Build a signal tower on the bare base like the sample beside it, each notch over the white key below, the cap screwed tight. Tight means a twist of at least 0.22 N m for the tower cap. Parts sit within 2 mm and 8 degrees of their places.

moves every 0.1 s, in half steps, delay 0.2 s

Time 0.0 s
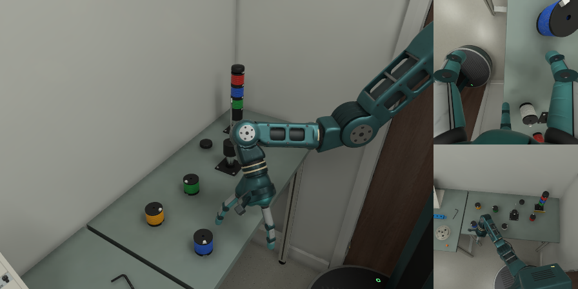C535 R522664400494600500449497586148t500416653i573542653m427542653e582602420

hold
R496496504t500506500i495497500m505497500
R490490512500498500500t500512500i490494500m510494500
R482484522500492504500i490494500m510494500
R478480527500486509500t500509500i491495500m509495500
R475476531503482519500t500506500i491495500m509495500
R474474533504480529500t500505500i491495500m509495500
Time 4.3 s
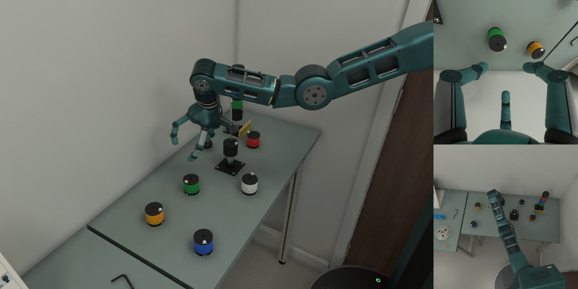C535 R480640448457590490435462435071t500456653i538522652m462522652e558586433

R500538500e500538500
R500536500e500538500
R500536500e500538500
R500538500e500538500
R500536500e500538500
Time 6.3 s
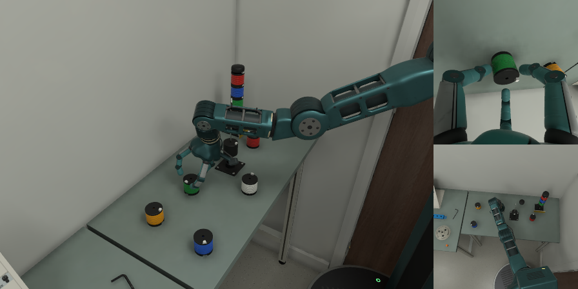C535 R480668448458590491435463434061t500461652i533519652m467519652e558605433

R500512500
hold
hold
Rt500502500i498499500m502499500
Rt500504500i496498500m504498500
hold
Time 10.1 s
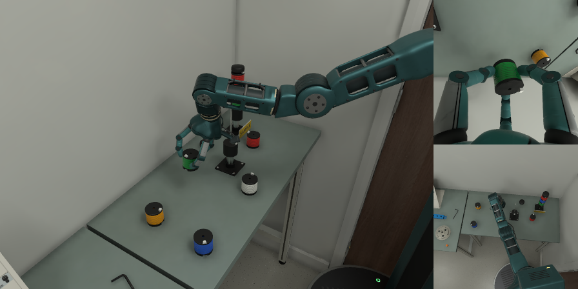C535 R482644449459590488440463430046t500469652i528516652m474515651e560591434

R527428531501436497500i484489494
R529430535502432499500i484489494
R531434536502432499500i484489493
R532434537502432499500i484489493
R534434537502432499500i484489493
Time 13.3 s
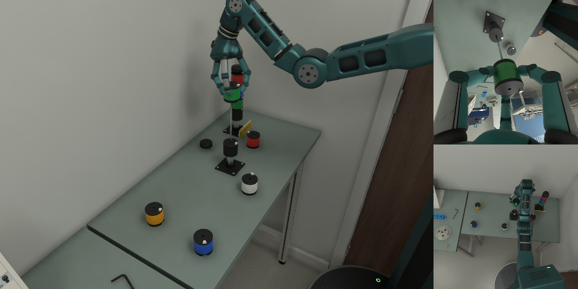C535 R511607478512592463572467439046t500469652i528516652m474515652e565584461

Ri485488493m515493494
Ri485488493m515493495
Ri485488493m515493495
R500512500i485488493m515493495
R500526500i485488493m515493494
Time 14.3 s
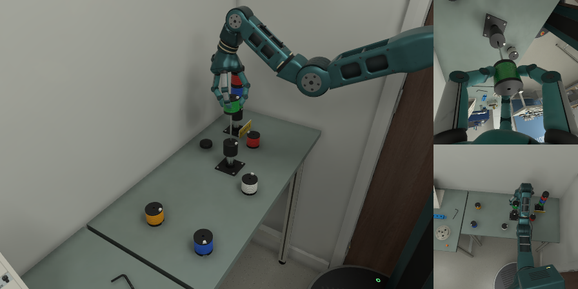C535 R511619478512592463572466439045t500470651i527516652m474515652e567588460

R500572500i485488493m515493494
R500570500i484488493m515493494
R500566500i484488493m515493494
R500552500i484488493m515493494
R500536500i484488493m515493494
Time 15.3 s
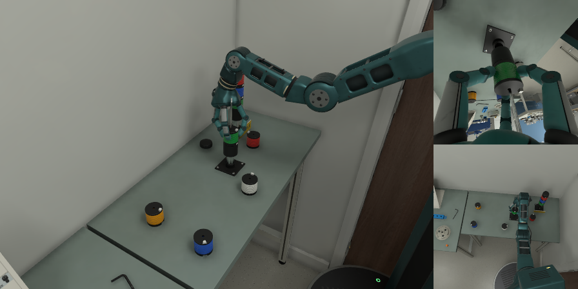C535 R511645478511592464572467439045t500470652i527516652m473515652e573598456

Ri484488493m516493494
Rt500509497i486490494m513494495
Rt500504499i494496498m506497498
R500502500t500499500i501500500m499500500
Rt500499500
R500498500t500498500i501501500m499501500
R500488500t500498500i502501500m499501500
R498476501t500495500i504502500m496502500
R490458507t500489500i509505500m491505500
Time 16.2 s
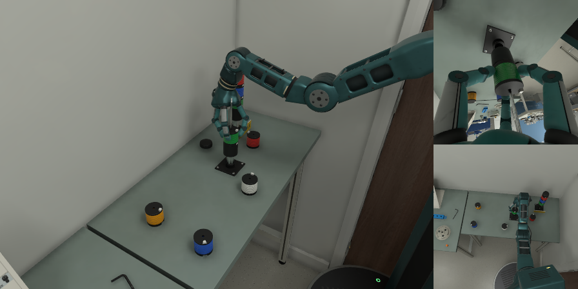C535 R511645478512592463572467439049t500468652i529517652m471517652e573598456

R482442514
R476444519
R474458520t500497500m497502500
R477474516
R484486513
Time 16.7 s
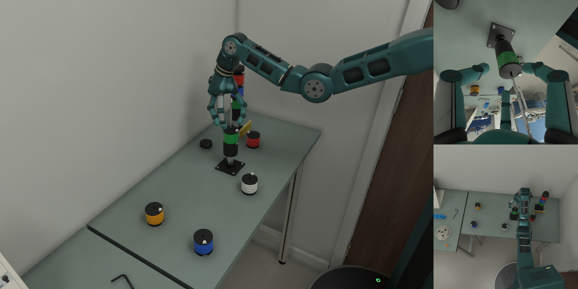C535 R507633481512592463572467439070t500457652i538522652m463521652e568588460

R491492509
R492492506
R490494507
R488492506
R479486506
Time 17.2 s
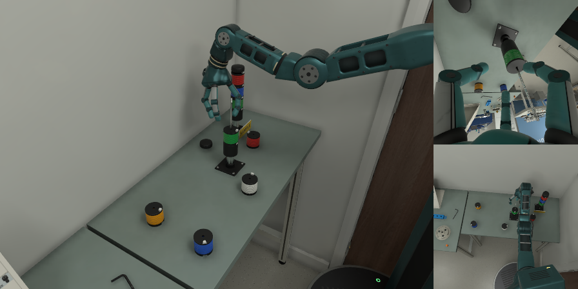C535 R503630484512592463572466439071t500456652i538522652m462522652e565582462

R467478501
R458470479
R452466450
R453466421
R457468398
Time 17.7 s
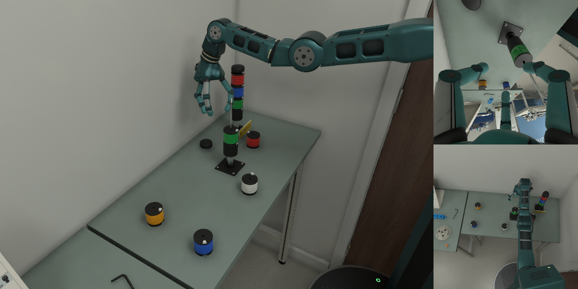C535 R495624482512592463571466439071t500456652i538522652m462522652e558568461

R463474387
R467480382
R478494381497508504500
R487510381496520509500
R498530385496534515500
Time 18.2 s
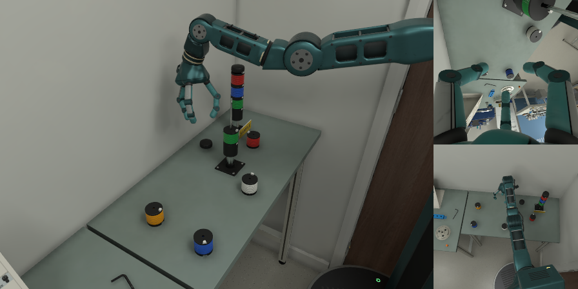C535 R484617453511592463571467438071t500456652i538522652m462522652e553572444

R506548387497542521500
R514564394502546521500
R521572400506548521500
R522578402510548520500
R522580402514548518500
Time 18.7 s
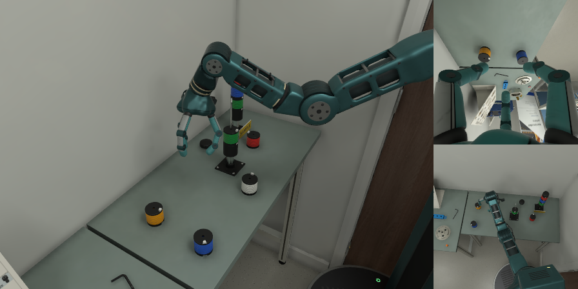C535 R485629423482592465550478416071t500456652i538522652m462522652e566601424

R520576407517548516500
R519574410517546512500
R515564423515534508500
R511552438511522504500
R509536455
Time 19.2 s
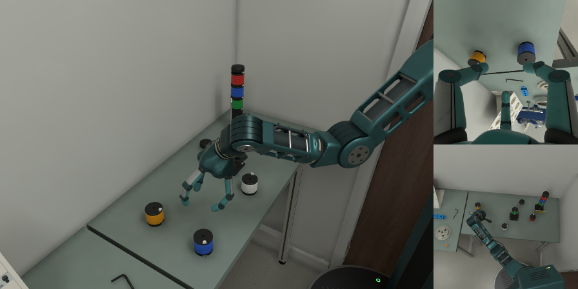C535 R490649399458590491512496401072t500456652i538522652m462522652e578609404

R505524470500504500500
R504512485
R502504495500500500500
hold
hold
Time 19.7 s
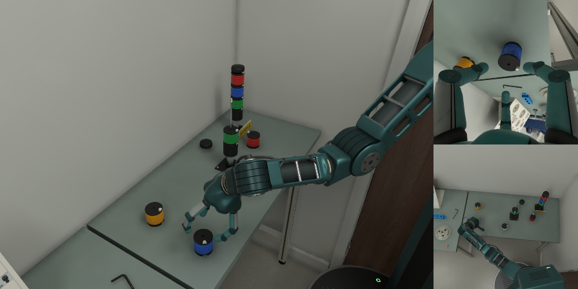C535 R491657390457590498504499400072t500456652i538522652m462522652e578608400

R500510500t500501500i499499500m501499500
R500522500i498499500m502499500
R500534500502500499500t500506500i492496499m508496499
R498540501t500500501i500500501m501500500
R498542501t500505500i494496499m507496499
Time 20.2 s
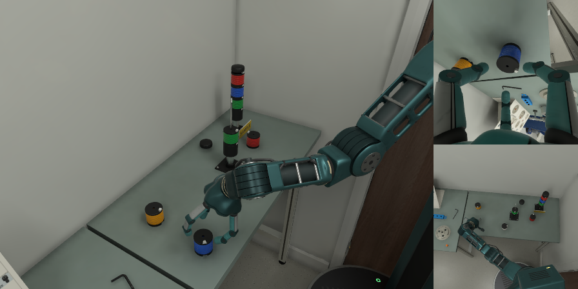C535 R491660390457590498504500400069t500457652i537522652m463521652e578608399

R500540500t500500501i501501501m498501501
R500532500
R500522500t500499500
R500512500
hold
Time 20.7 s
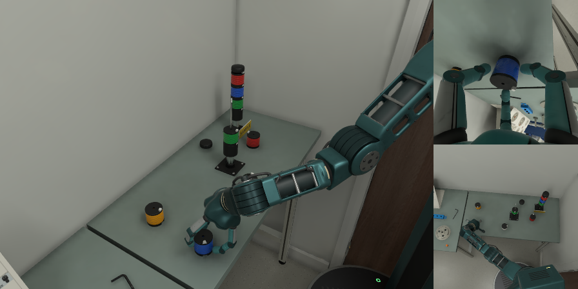C535 R491670390457590498504500400063t500460653i534520653m465520653e576606399

hold
hold
Rt500505500i495497500m505497500
hold
Rt500505500
Rt500505500i495497500m505497500
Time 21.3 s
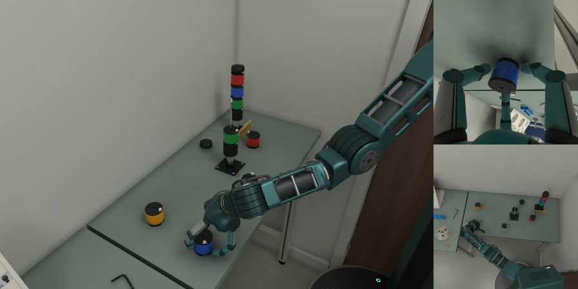C535 R491671390457590498504500400058t500463652i532518653m468519653e576606399

Rt500505500i495497500m505497500
Rt500505500i495497500m505497500
Rt500501500i498499500m501499500
Rt500506498i492496497m507496497
Rt500511496i486492494m514492494
Rt500514495i482490492m518490492
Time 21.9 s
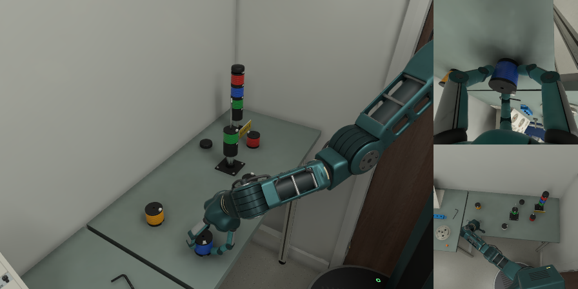C535 R491671390457590498504500400049t500467653i528516653m472516653e576606399

R500494500
R501480502m516491494
R503464510
R505448522500498500500
R509436540500494500500
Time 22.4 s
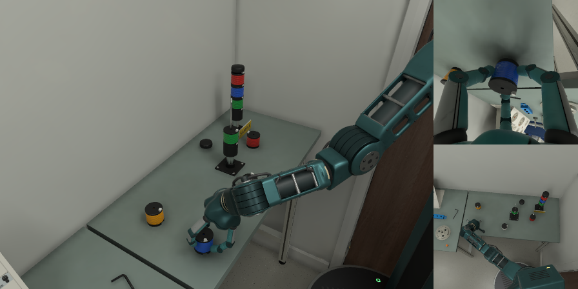C535 R491667391457590498504500400046t500468652i527516652m474515652e577608400

R514426558500486500500
R517424574499480498500
R518426585501474497500
R519428591502472499500
R520428593502472499500
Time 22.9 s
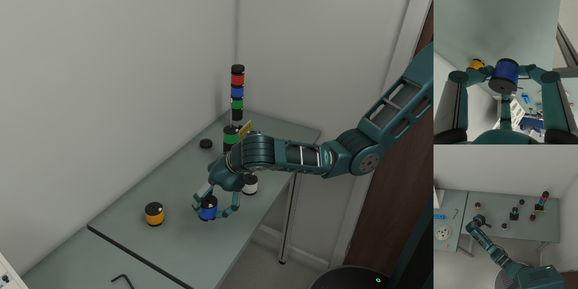C535 R495648407459591492519500402046t500468652i527516652m474515652e583615410

R522428592501470497500
R522430592501470497500
R520430593500472500500
R520428593502472499500
R521428590501470497500
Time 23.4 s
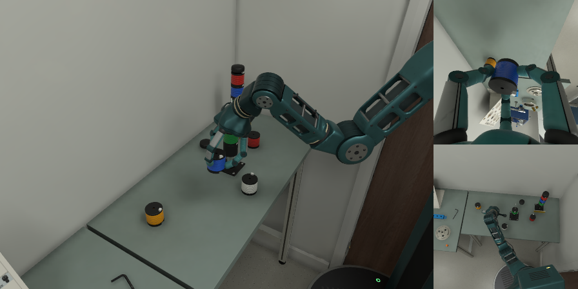C535 R501629431463591481545500411046t500468652i527516652m474515652e583616425

R521428590501470497500
R520430593502470499500
R520432593502472499500i484489493m514491495
R522438592501474497500i484489493m514491495
R520448588500478500500i484489493
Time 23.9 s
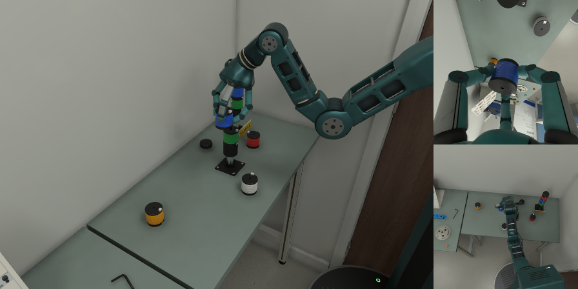C535 R507610456471592474568500426046t500468652i527516652m474515652e576607444

R516464577500486500500i484489493
R516480563500492500500i484489493
R512492546i484489493
R508500529i484489493
R504502516i484489493m514491495
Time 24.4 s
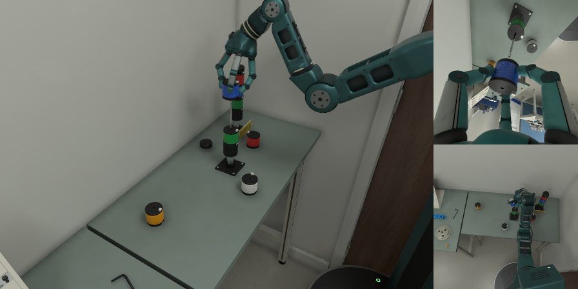C535 R511601475475592470576500435046t500468652i527516652m474515652e575599459

R501504511i484489493m514491495
Ri484489493m514491495
Ri484489493m514491495
Ri484489493m514491495
Ri484489493m514491495
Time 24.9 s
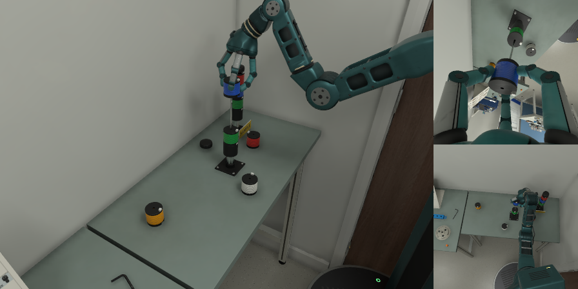C535 R512602478475592470576500435046t500468652i527516652m473515652e576599460

Ri485488493m514491494
R502502499i485488493m514491494
R502506499503500501500i485488493m514491495
R501510497t500514495i485488493m514491495
R501512497i485488493m514491495
R501512497500502500500i485488493m514491495
R500510500i485488493m514491495
R500510500i485488493m514491495
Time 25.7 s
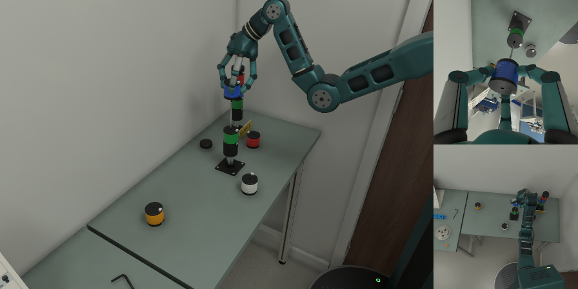C535 R512604478474592471576501435046t500468652i527516652m473515652e577601459

R500512500i485488493m514491495
R500510500i485488493m514491495
Ri485488493m514491495
Ri485488493m514491495
Ri485488493m514491495
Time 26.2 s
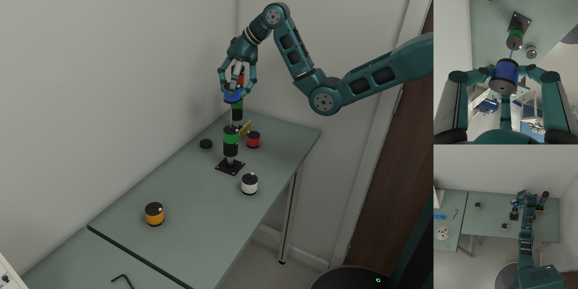C535 R512607478474592472576501435046t500468652i527516652m473515652e578603458

Ri485488493m514491495
R500506500i485488493m514491495
R500516500i485488493m514491495
R502532499i485488493m514491495
R500548500500502500500i485487493m514491495
R500560500i485487493m514491495
R502564499502502499500i485487493m514491495
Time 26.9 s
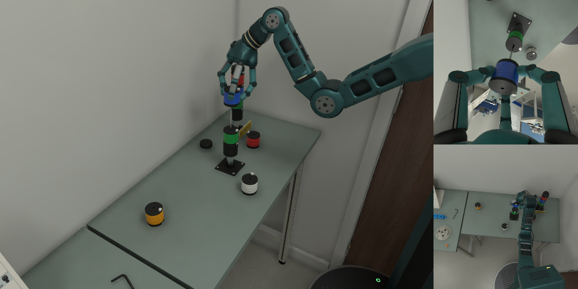C535 R512612478474592472575501434045t500469652i527516652m474515652e581606456

R502560499i485487493m514491495
R502556499i485487493m514491494
R500544500i485487493m514491494
R500530500i485487493m514491494
R500520500i485487493m514491495
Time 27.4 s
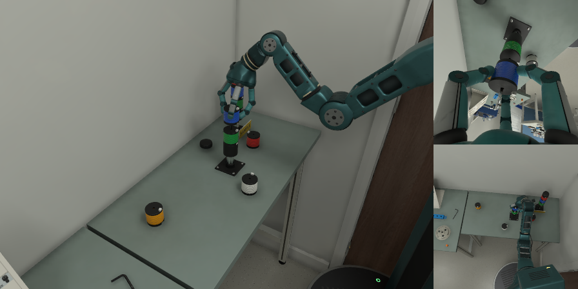C535 R512628477474593473575501434045t500469652i527516652m474515652e587612452

R502514499i485487493m513491495
R502510499i485487493m513491495
Ri485487492m514491494
Ri485487492m514491494
R501500502i485487493m514491494
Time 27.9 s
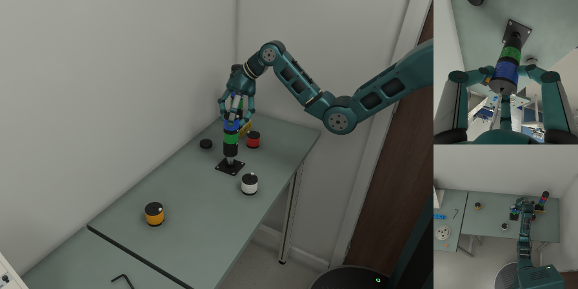C535 R512633477474593473575501434045t500469652i527516652m474515652e588614451

Ri486487493m514491494
Rt500507498i493493497m507495498
R500498500t500499500i499500500m501500500
Ri501500500m499500500
R500496500t500499500i501501500m499501500
R500490500t500498500i501501500m498501500
R500480500t500498500i502501500m498501500
R500464500498504501500t500491500i507504500m492505500
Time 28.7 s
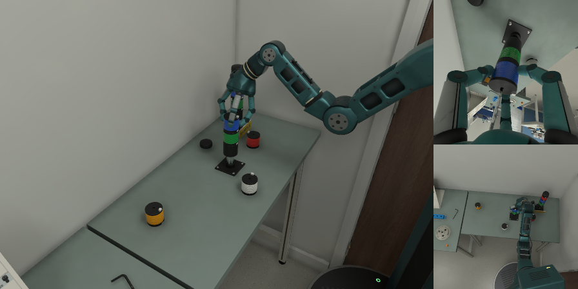C535 R512632478474593473575501434050t500466652i529517652m472516653e588613451

R501444502498510501500t500491500i509505500m491505500
R501428506500524500500
R501420511497542499500
R503426519496552497500
R503444528496550497500t500499500
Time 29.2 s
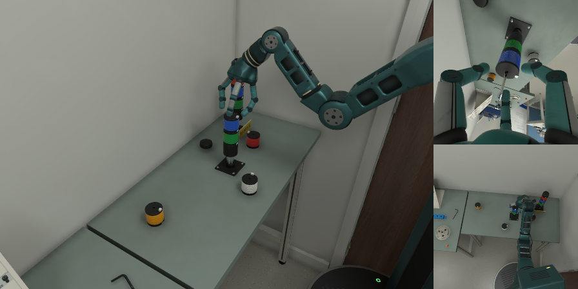C535 R512618479470592476565501424069t500457652i537521652m463521653e582608453

R501466533497542499500
R501486533499532498500
R503498528499522498500
R502504517500514500500
R502504513500510500500
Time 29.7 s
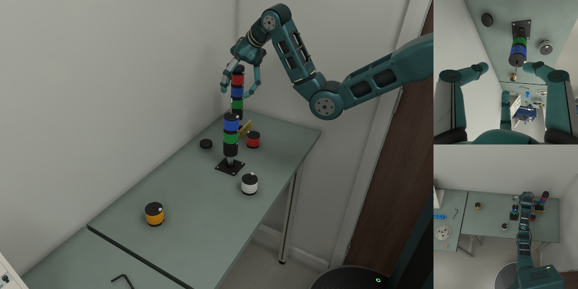C535 R513608487463592486531498405071t500456652i538522652m462522653e577603455

R500504509500510500500
R500506513500512500500
R503510519500516500500
R507516528497526499500
R512526532497536499500
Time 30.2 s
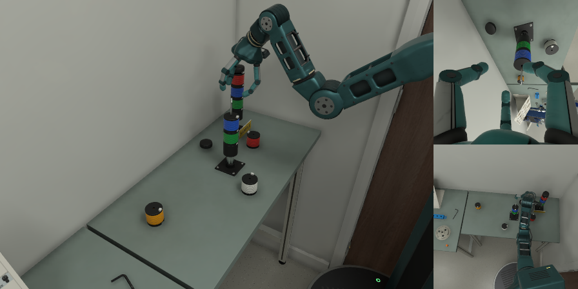C535 R513609491462592490520498402071t500456652i538522652m462522653e578604456

R518538536498546501500
R527548536498554501500
R530550532498556501500
R530548523498552501500
R524540517498542501500
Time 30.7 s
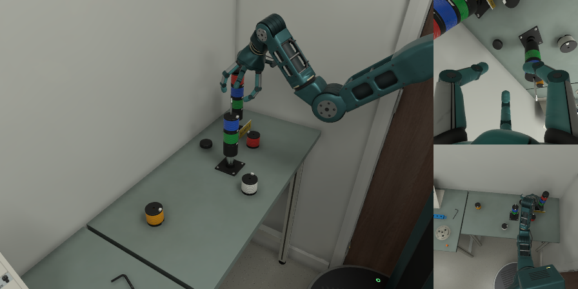C535 R518619500460592504480495402071t500456652i538522652m462522653e581607454

R519530511498530501500
R513520507500520500500
R508514503499514498500
R507510501499510498500
R505510502500508500500
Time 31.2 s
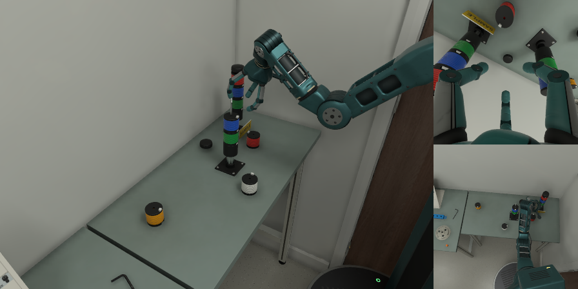C535 R523627504462591515451494413071t500456652i538522652m462522653e584610452

R506510504500510500500
R506508504498510501500
R508510503498510501500
R510516502500514500500
R513522504500522500500
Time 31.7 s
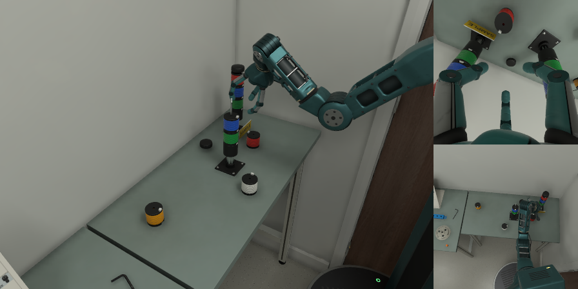C535 R525630505463591517444493418071t500456652i538522652m462522653e584611452

R517530507498530501500
R522544509499540503500
R528556511499550503500
R526564512499552503500
R522570513500548504500
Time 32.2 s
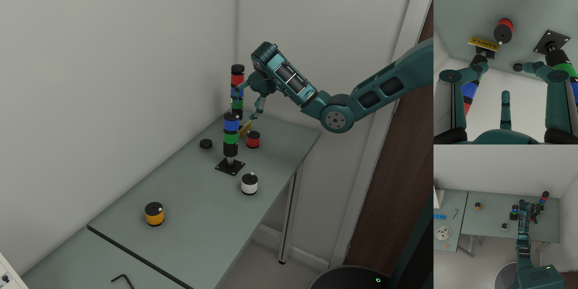C535 R530639507468591526422491437071t500456652i538522652m462522653e586613450

R517566512499536503500
R510552511498522501500
R504534507497512499500
R499522503
R498514501500500500500
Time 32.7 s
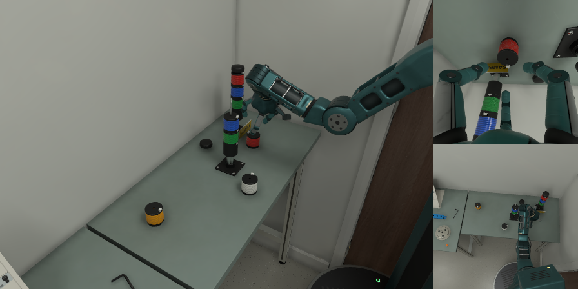C535 R535655510477591535406489467071t500456652i538522652m462522653e587613451

R498508501
R500506500
hold
hold
hold
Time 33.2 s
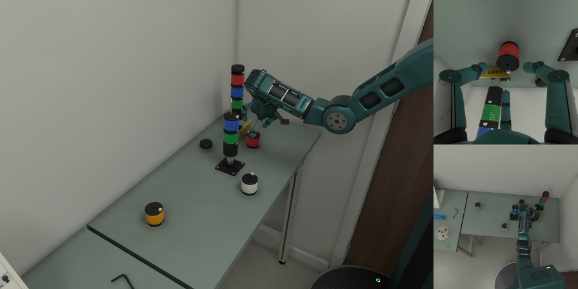C535 R534658511478591535406489468071t500456652i538522652m462522653e587613451

R502510499t500501500i499500500m501499500
R502520499t500505499i494497499m506496498
R502530499t500502500i498499500m502499500
R500536500t500503500i496498500m504498500
R499540498t500500501i501500501m499501501
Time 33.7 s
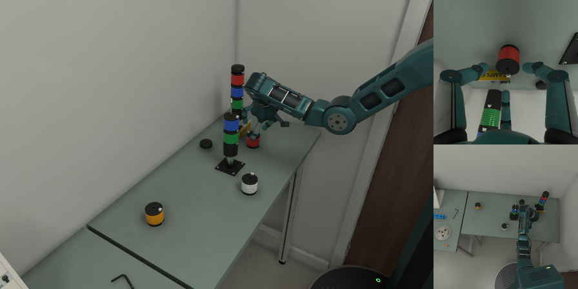C535 R535661511478591535406489468066t500458652i536521652m465520652e587613451

R499538498
R500532500
R500522500
R500512500
hold
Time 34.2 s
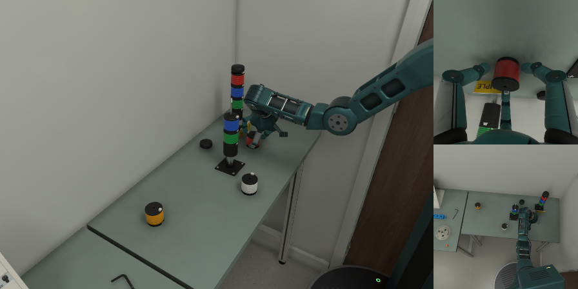C535 R535671510478591535406489468065t500459653i535520653m465520653e587614450

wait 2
Rt500506500i495497500m505497500
hold
Rt500506500
Rt500506500i495497500m505497500
Rt500506500i495497500m505497500
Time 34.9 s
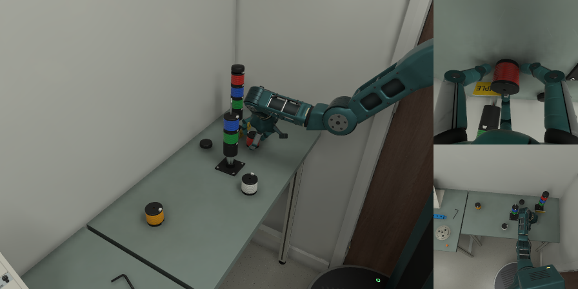C535 R535672510477591535406489468056t500464653i531518653m469518653e587614450

Rt500506500i495497500m505497500
Rt500503499i496498499m503498499
Rt500507497i490494496m510494496
R500500500t500512495i484491493m516491493
Rt500514495i482490492m518490493
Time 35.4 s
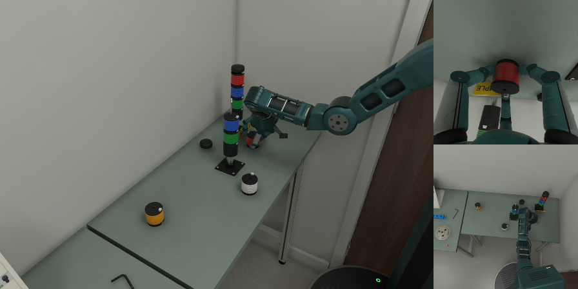C535 R535672510478591535406489468049t500468653i529517653m471517653e587614450

R500492500
R500478500m516491494
R499456498501506502500
R497436495503518501500
R494430492508524512500
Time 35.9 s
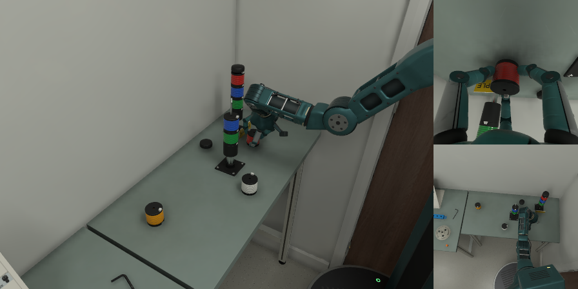C535 R535667510478591535406489469046t500469652i528516652m473515652e587614450

R493434490519524533500
R498442487524526548500
R499448485521530554500
R495454487511534557500
R494460488503536559500
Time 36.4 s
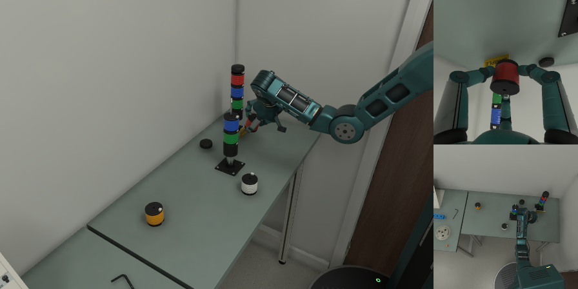C535 R533649508462575555408462489046t500469652i528516652m473515652e594620444

R492464488496538558500
R492468488490540555500
R493470490484540553500
R495472489480540553500
R493472490477538552500
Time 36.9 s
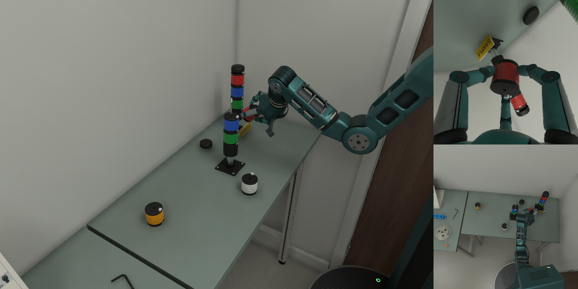C535 R531639505451554568442421521046t500469652i528516652m473515652e600623441

R493474490473538549500
R493476490470538547500
R493476490465538542500
R491476491459538539500
R491474491455540536500
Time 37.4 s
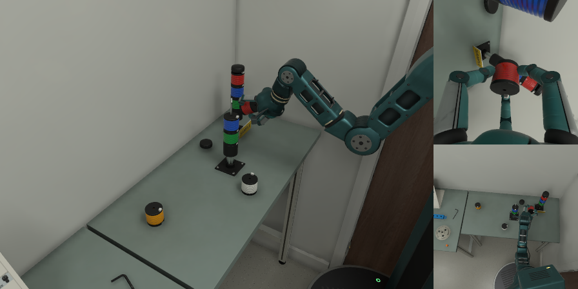C535 R529633502454551573489415552046t500469652i528516652m473515652e602624441

R491474491452540529500
R491474491447536524500
R491474491446536521500
R491472491444536517500
R491470491444536513500
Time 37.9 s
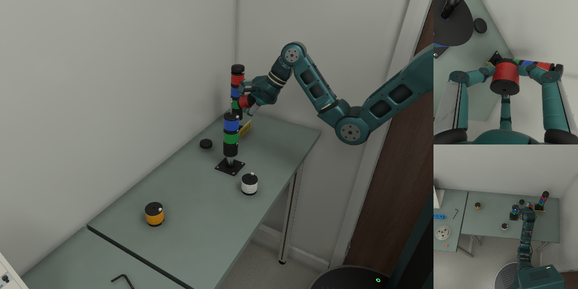C535 R526626499463572559537453580046t500469652i528516652m473515652e595619450

R491470491441536507500
R488466490440534501500
R486464489441532494500i484489493m515491494
R484460486442532487500i484489493
R483458484443532480500i484489493
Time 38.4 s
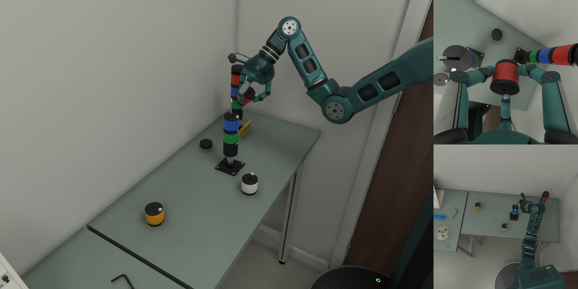C535 R524618495474594524565499576046t500469652i528516652m473515652e587607463

R481454480446532473500i484489493
R477452476450532467500i484489493
R471452470460532460500i484489493
R468454463470528455500i484489493
R467466461482520460500i484489493
